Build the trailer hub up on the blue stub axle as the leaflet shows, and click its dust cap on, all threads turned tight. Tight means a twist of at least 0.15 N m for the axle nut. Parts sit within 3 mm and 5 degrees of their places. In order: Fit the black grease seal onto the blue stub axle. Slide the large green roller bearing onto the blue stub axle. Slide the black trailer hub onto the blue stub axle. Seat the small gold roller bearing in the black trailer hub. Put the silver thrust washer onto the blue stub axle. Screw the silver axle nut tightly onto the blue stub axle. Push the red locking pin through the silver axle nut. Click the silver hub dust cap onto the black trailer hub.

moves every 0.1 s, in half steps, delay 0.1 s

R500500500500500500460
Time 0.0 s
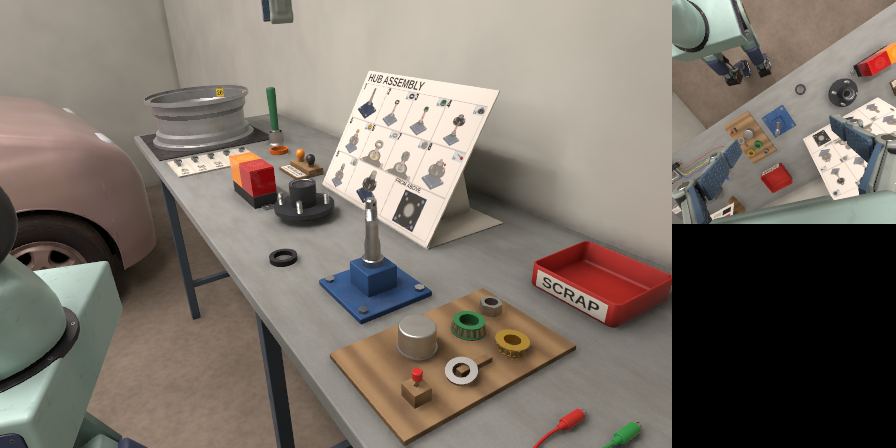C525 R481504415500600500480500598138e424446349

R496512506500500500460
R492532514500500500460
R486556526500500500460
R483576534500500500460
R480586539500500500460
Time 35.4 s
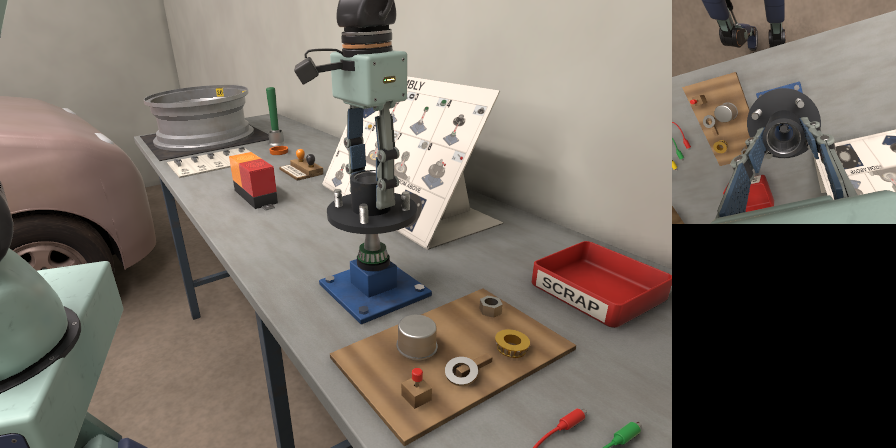C525 R510563407500600500451500587057e446454362

R499534498
R499520498
R497510499
R497506499
R497506499
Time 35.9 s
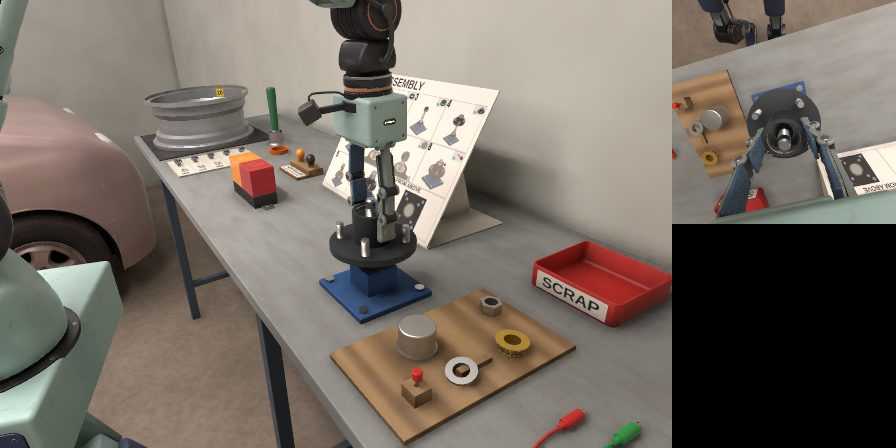C525 R510573407500600500450500587057e449456364

R500506500
R499506498
hold
R497504499
hold
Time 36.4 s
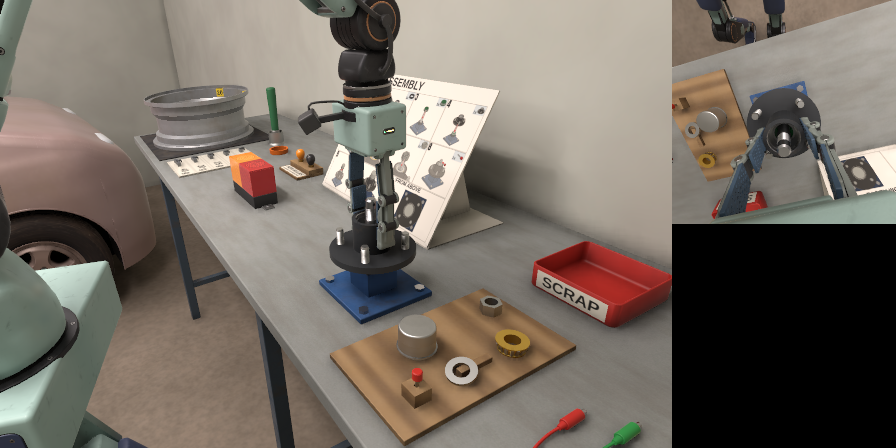C525 R510575407500600500450500587057e450457365

hold
R500490500
hold
hold
hold
hold
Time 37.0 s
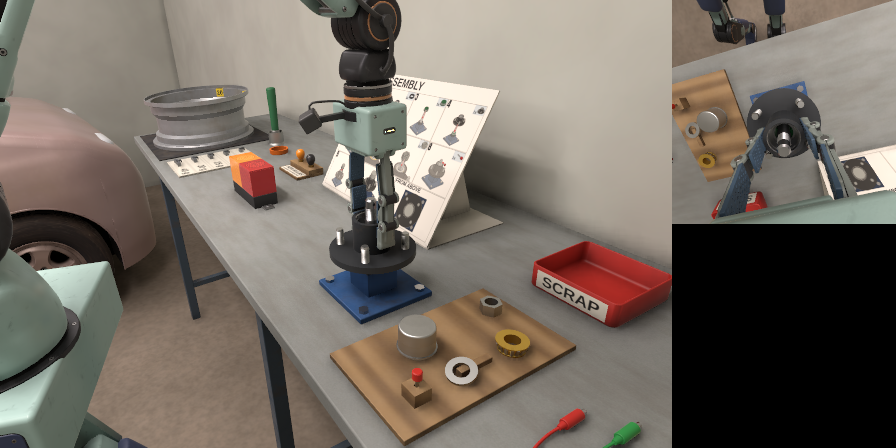C525 R510575407500600500450500587057e450457365

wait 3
R499498498500500500513
hold
hold
R497504499
R497500499
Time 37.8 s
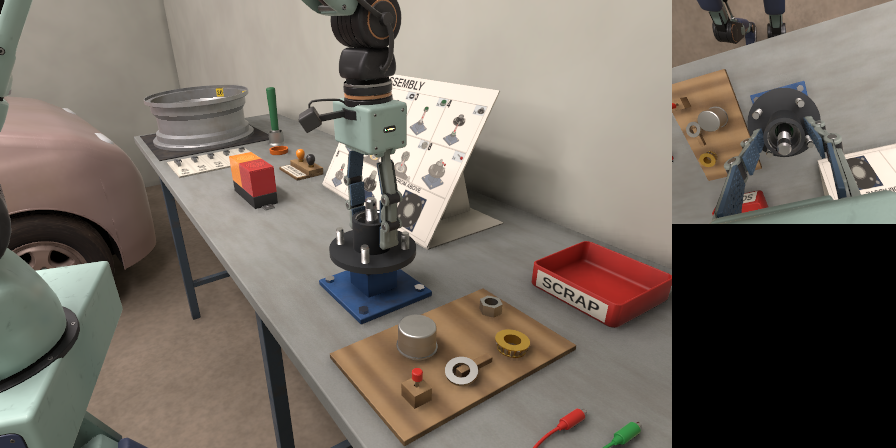C525 R510575407500600500450500587071e450456365

R498482501
R500460500
R500428500
R504406494
R520406480
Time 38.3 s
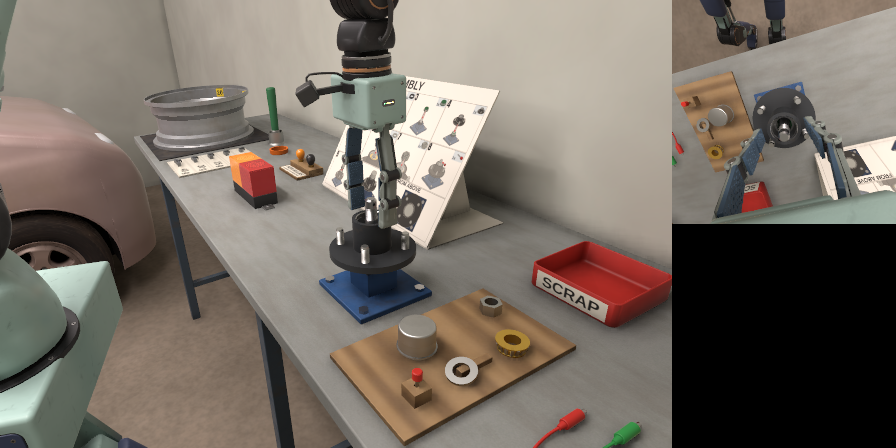C525 R510564407500600500450500587071e447454363

R539424462
R560458444498498501500
R573484431500496500500
R577498425500496500500
R576500423500496500500
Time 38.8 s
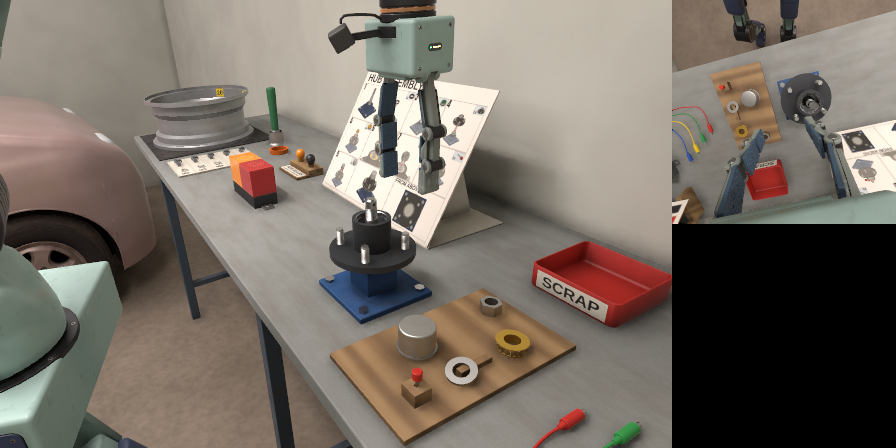C525 R524550394500600500449500586071e447453357

R575504426500496500500
R576510428
R574524428498498501500
R566544435499496498500
R552568449499496498500
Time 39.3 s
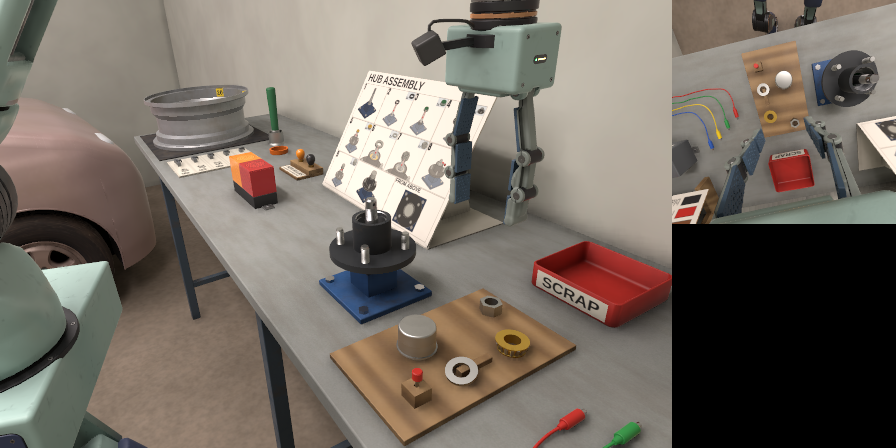C525 R545555372499600500446499584071e464461354

R534586466499496498500
R519598482
R508598493499498498500
R502582499
R500556500
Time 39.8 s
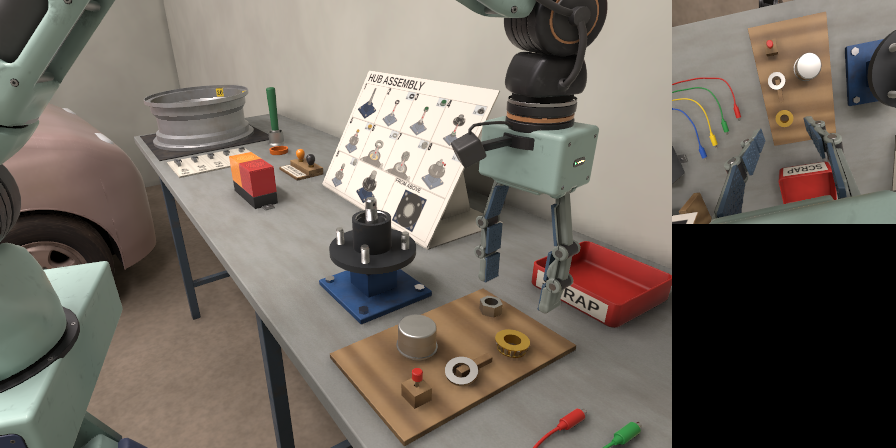C525 R551579367499600500444500583071e474469354

R498528501
hold
R498500501
hold
R500504500500498500481
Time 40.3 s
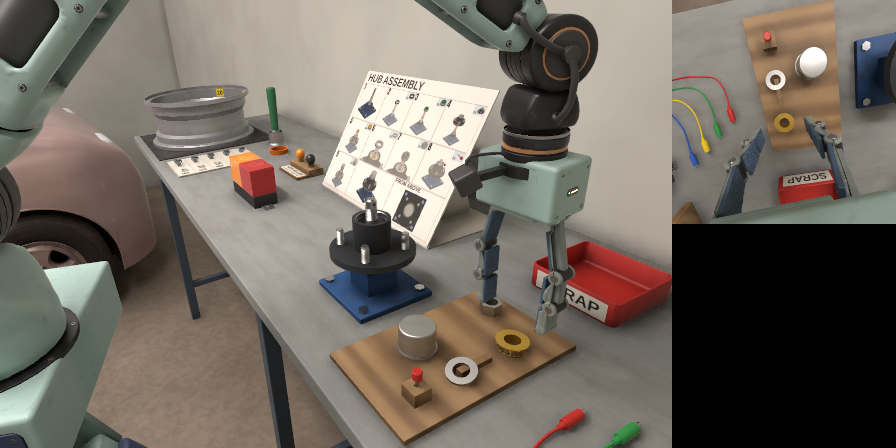C525 R551583367500600500444500583071e475470354

R503516501
R503530503500500500500
R503542503
R501544502
R501536502
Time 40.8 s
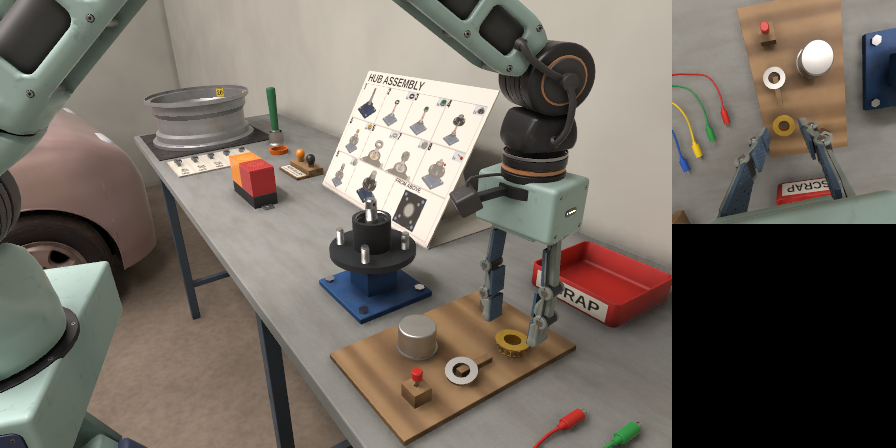C525 R551590367500600500443500582052e478473355

R500522500
R500510500
hold
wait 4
R503500501
hold
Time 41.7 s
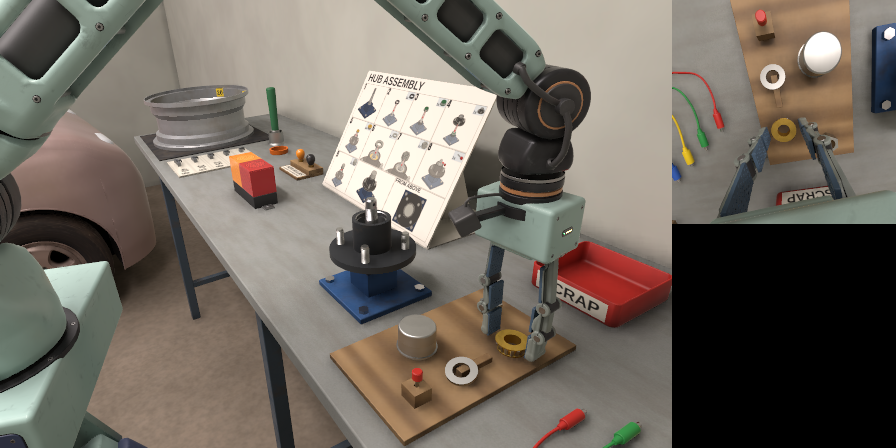C525 R551594368500600500443500582052e480475355

hold
hold
R500500500500500500484
hold
hold
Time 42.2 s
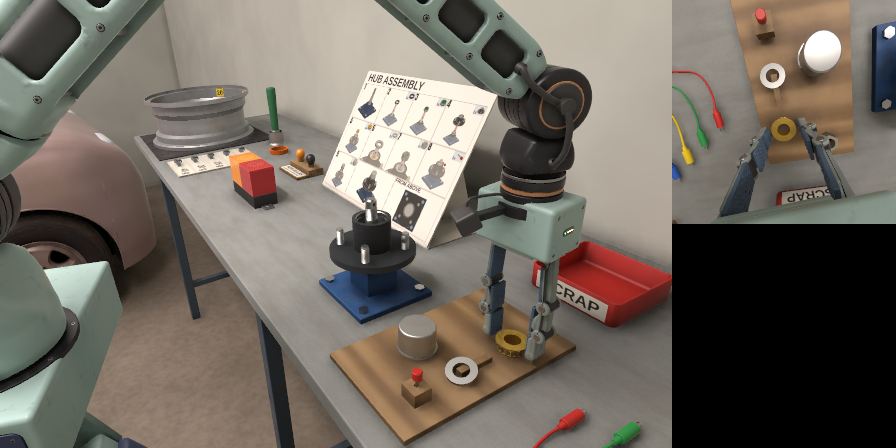C525 R552594368500600500443500582040e480475355

hold
R500494500
R500472500
R500446500
R500418500
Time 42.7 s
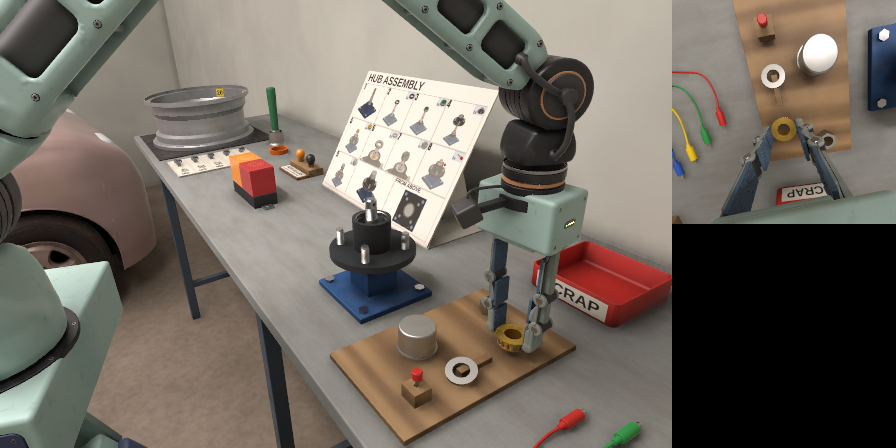C525 R552590368500600500443500582039e479474355

R498400501500498500500
R495392504
R488392513501498502500
R474402527501498502500
R461412540500496500500
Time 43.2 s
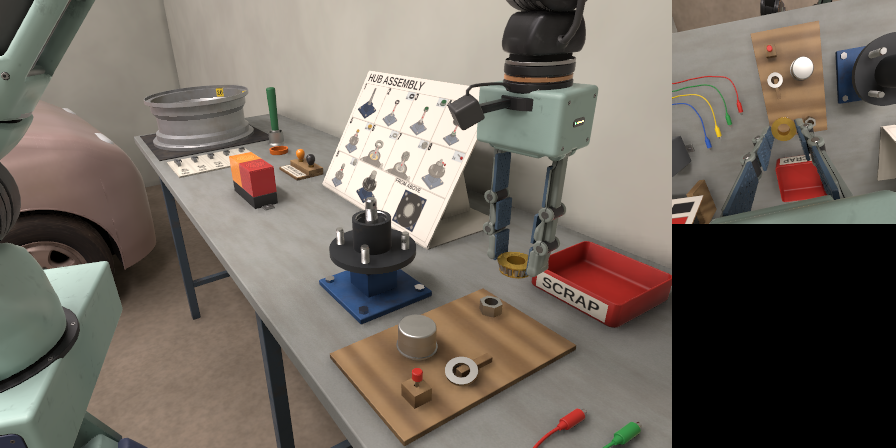C525 R549563370500600500442500582039e470465353

R445434552
R434454565
R428474571499498503500
R424488572499496503500
R421496574
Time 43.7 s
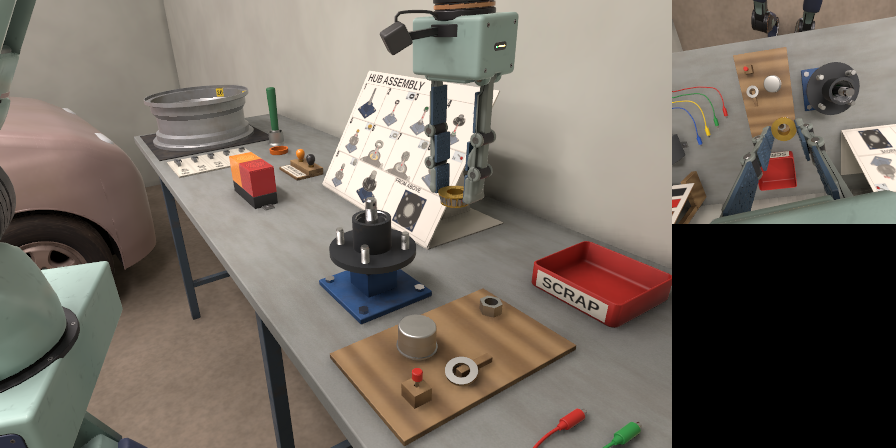C525 R533550386500600500440500580039e455456355

R422498573500498500500
R423502575503498501500
R428508571503496501500
R448522551
R470530528
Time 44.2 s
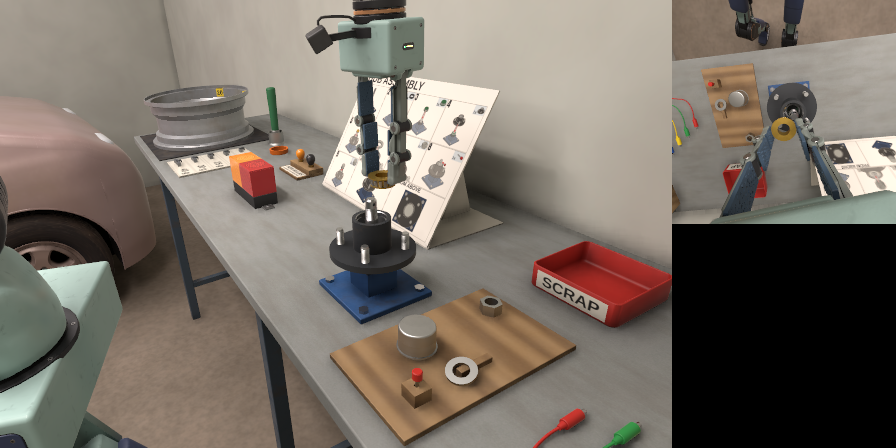C525 R513551405500600500438500578039e445452358

R489520510
R497506503
hold
hold
R501520497
R499542498
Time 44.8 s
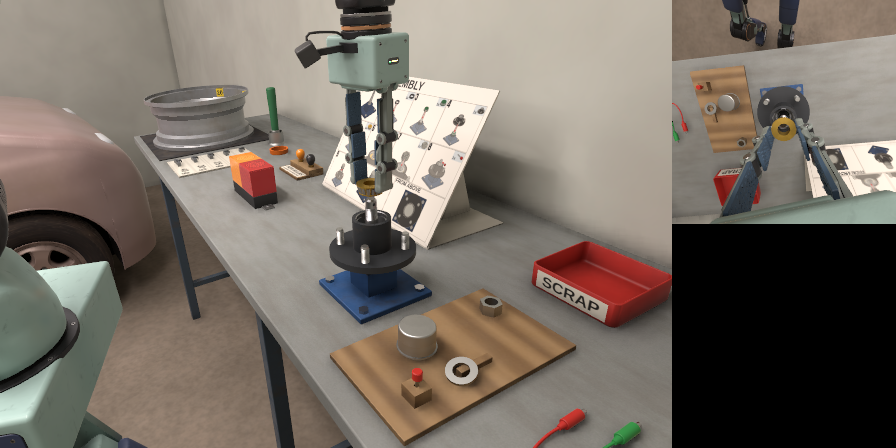C525 R510554407500600500438500578039e444452359

R500548500
R500542500
R500530500e506506515
R500522500e502506512
hold
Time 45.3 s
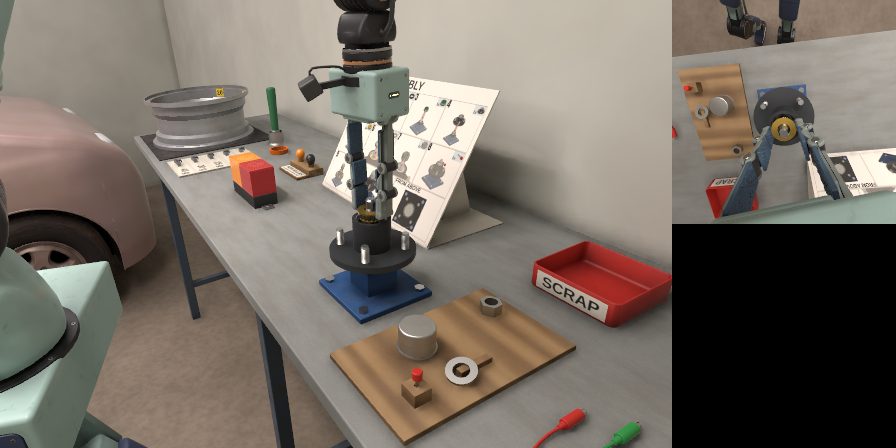C525 R510565407500600500438500578039e447454362

R499504498
hold
hold
R500500500
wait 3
R500500500500500500510
R500500500500500500509
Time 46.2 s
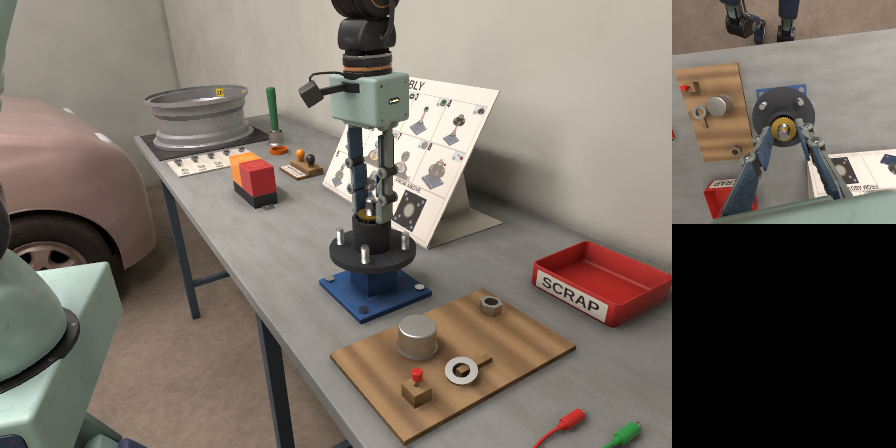C525 R510566407500600500438500578039e447455362

hold
hold
R500498500495500504500
R500494500487500516500
R502492499478500527500
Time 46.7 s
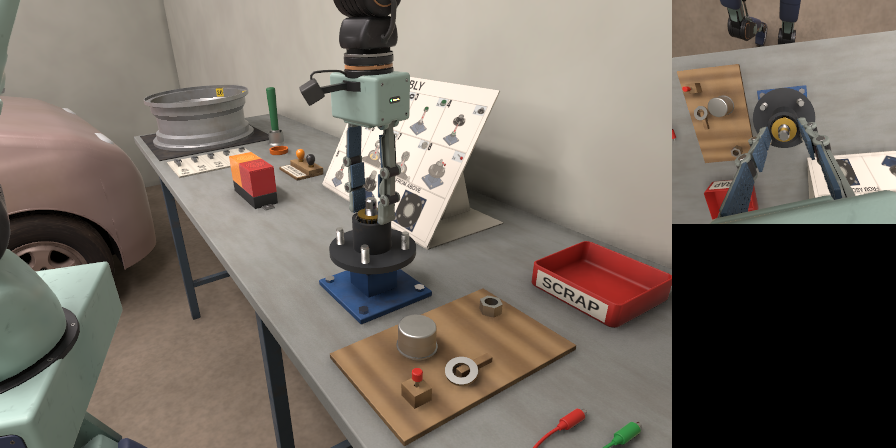C525 R510566407497600498438500578049e448455363

R502492499473500536500
R501492502470500539500
R501492502468500540500
R501494502472500534500
R500498500484500521500
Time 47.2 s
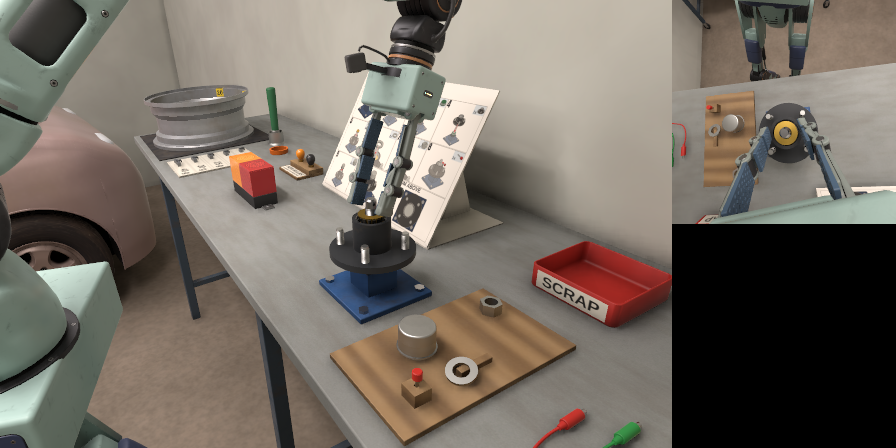C525 R511563407466590473438500578049e465471376

hold
hold
hold
R501500502500500500471
hold
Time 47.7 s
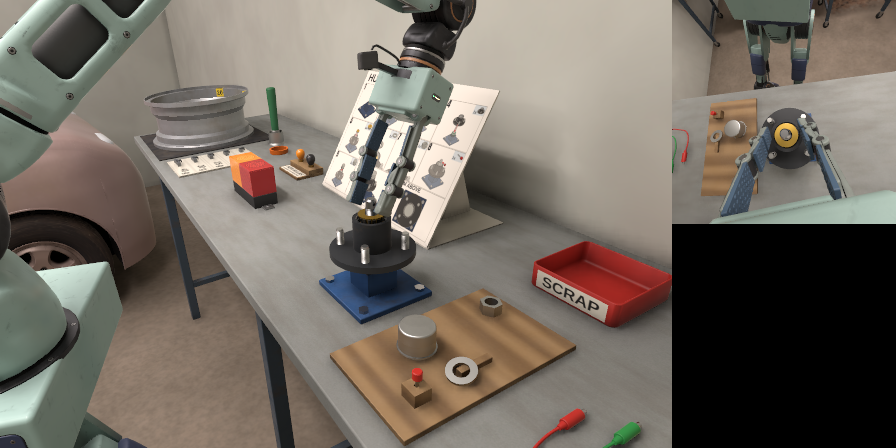C525 R510563407460586469438500578049e470477380

hold
hold
hold
hold
R500502500
R500510500
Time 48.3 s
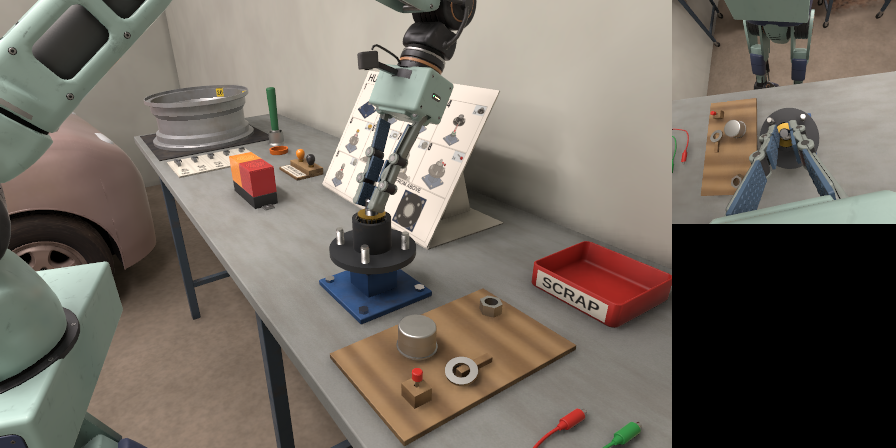C525 R511563408460586469438500578020e470478380

R500516500
R500518500
R499522498
R497524499500500500500
R497528499
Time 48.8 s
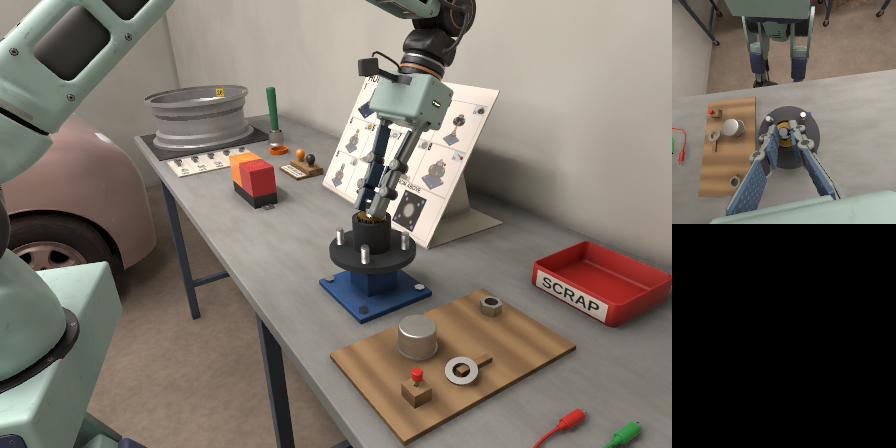C525 R511565408461587469438500578020e471478380

R497532499
R500530500
R500528500
hold
hold
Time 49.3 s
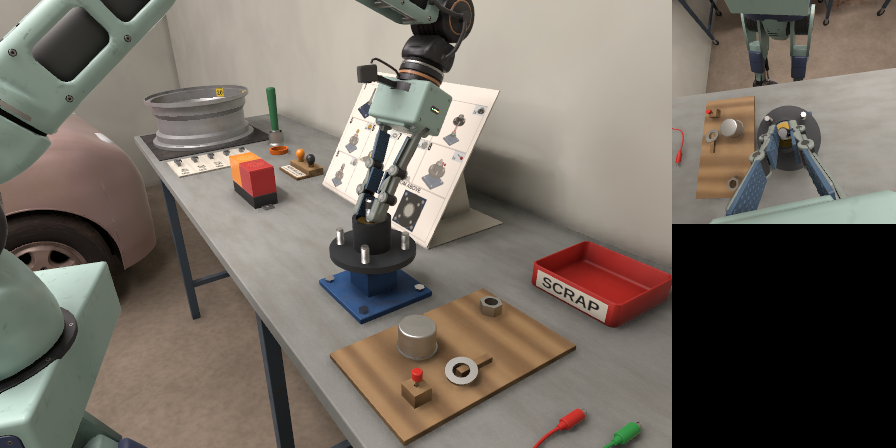C525 R510567407461587469438500578020e471479380

R500514500
R500502500
R500490500
R500480500
R500478500
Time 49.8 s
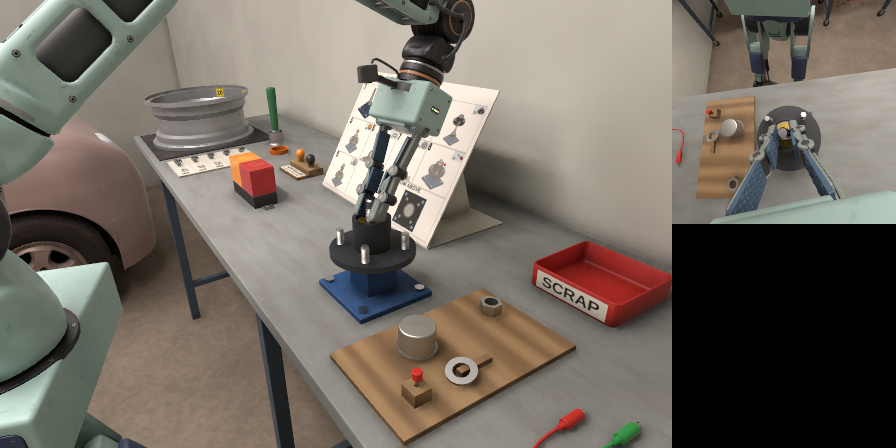C525 R510567407460586469438500578020e471479380

hold
hold
hold
R500476500500500500523
R502452495
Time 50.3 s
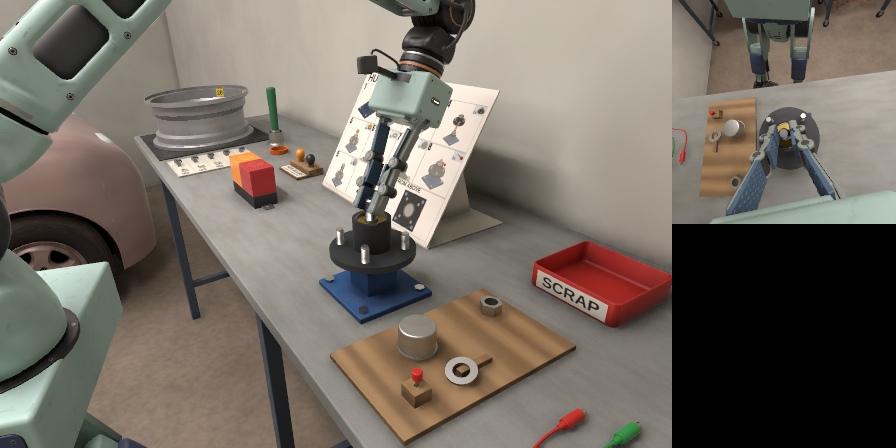C525 R510564407461586469438500578020e470478380

R505436473504500494500
R510436447509500488500
R514454422515502484500
R517482406518500480500
R520498397518500479500
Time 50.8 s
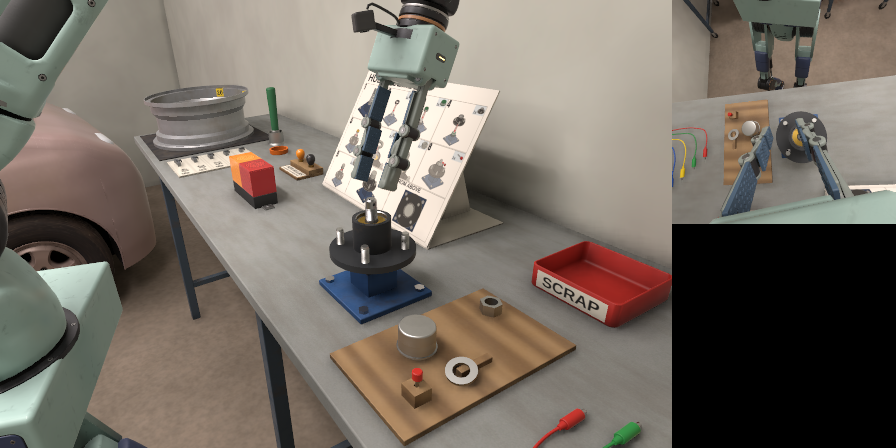C525 R512550397467591475438499579043e463466370

R520500397518500479500
R519500399518500479500
R519500399518500479500
R519504401518502479500
R522516404518502479500
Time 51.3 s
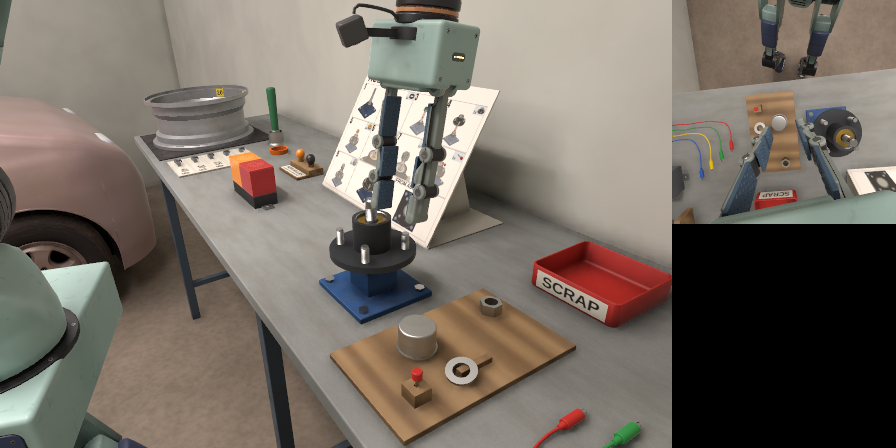C525 R517550370487599492438498578043e448452351

R527538416518500479500
R530560430518500479500
R528580460518502479500
R526592488518502479500
R524600508516500479500
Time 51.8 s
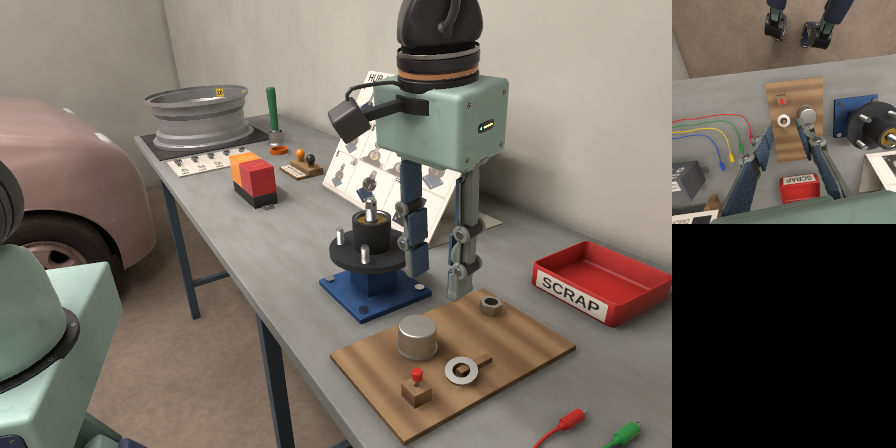C525 R524562350506599510438496579043e443450342

R521598518514500480500
R515578518509502488500
R509554514504502494500
R506530511
hold
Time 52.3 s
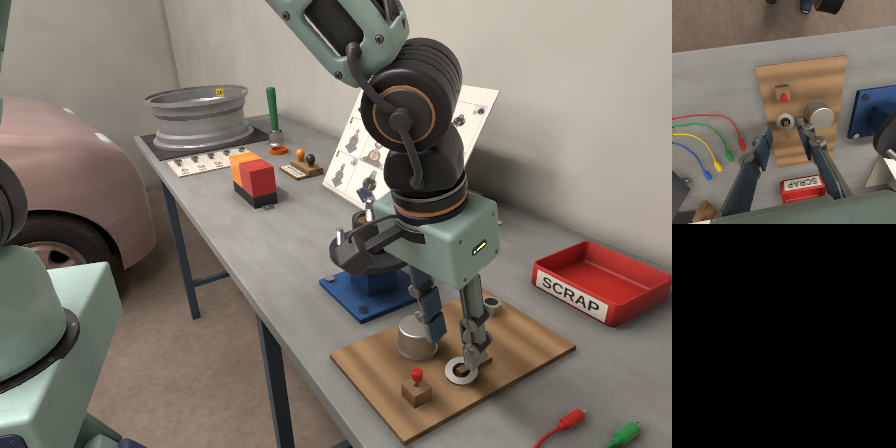C525 R529585353519596520439496579043e455454339

hold
hold
hold
hold
R506514504500496500500
R510528509500494500500
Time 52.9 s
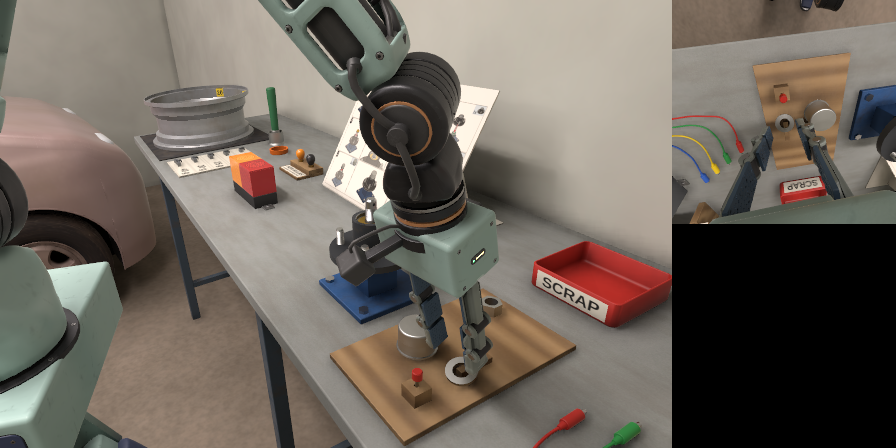C525 R530586353520596520439496579043e455455339

R512536510500496500500
R510534509500496500500
R507530508
R506520504
Re507504506
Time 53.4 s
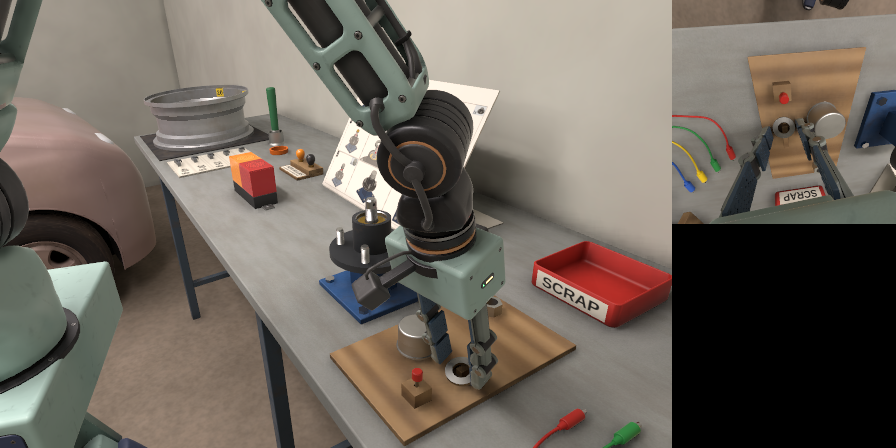C525 R532594355519596521435496576043e463459339

R500502500
hold
hold
R500500500500500500493
hold
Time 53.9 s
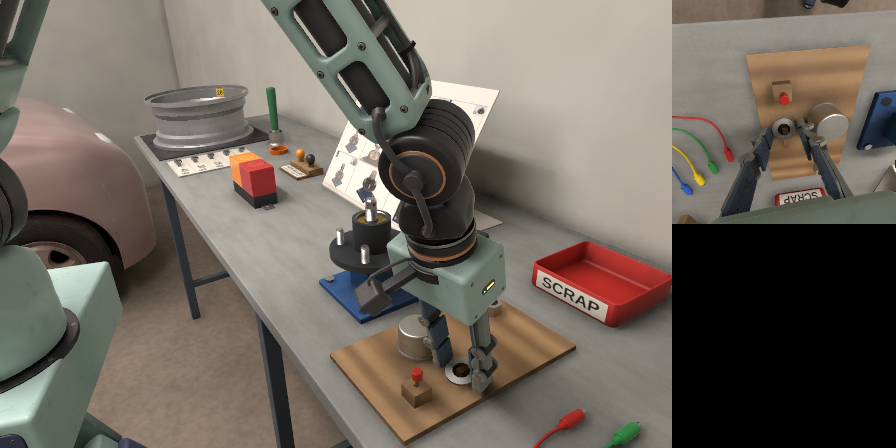C525 R532595356519596521436496576043e464460339

hold
hold
R497496499
R494476496
R492448490
R492418490498500501500
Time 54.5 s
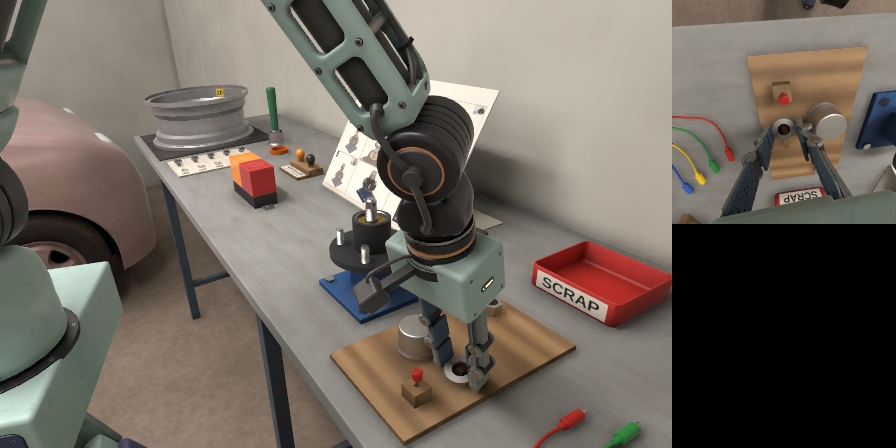C525 R532593355519596521436496576037e462459339

R493402494495500504500
R497390499492500507500
R498392505493500509500
R492398524491500510500
R484410549490500508500
